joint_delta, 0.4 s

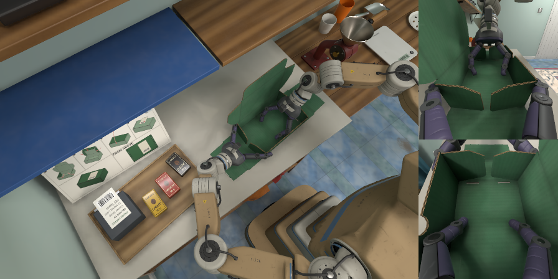R joints 98 9 -100 65 -49 28 156, 488 20 867, -2 62 -79, 100 2 0, 75, tips 0 -46 146, 0 46 146. L joints 74 47 -86 83 -20 43 149, 480 114 902, 9 -97 -24, -100 -10 0, 126, tips 0 84 141, 0 -94 136. Torso joints 398. Base. Camera 249 485 1874, 31 -22 -93, -57 -82 0

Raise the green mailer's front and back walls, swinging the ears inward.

R500491488476500526474502t500499500i500500501 L496497503508505482503500t500485507i500510506 B500500500
